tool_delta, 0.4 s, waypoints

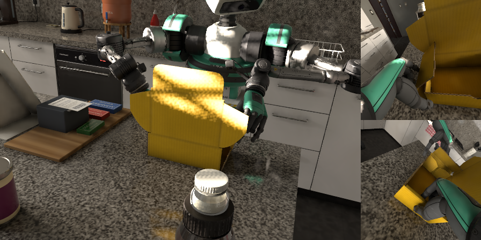R -36 427 888, 4 100 -1, 97 -4 -23, 0, tips 17 34 125, 17 52 124, 7 45 63, -10 43 56, -22 42 50. L 181 404 849, -39 90 -17, -9 15 99, 56, tips 15 2 124, 15 -96 126, 6 -44 74, -10 -40 66, -27 -83 109. Base. Camera 474, 2 40 92, 100 -5 0

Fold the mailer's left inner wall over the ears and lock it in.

R499500511500501500500t502534484i505474485m500500501r500500500l501499501 L509499495511525517501t500500500i500501500m500500500r500500499l500500500 B500500500
